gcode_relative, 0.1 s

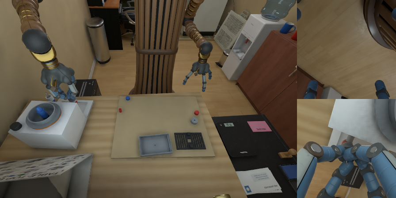R 558 -484 952, 2 3 -100, -44 -90 -3, 15, tips 0 -16 178, 7 -3 171, 16 19 176, -6 11 169. L 201 322 752, 0 11 -99, 20 -97 -10, 195, tips 0 110 179, 110 0 179, 0 -110 179, -110 0 179. Base. Camera 1036 -111 1492, -65 4 -76, 1 100 4

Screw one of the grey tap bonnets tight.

T1 G91 G1 X0.0 Y0.0 Z0.0 A0.0 B0.0 C0.0 S0.1
T1 M100 (thumb) 0.0 -11.0 4.5
T1 M100 (index) 12.0 0.0 6.0
T1 M100 (middle) 0.1 13.0 6.5
T1 M100 (ring) -11.5 0.1 6.0
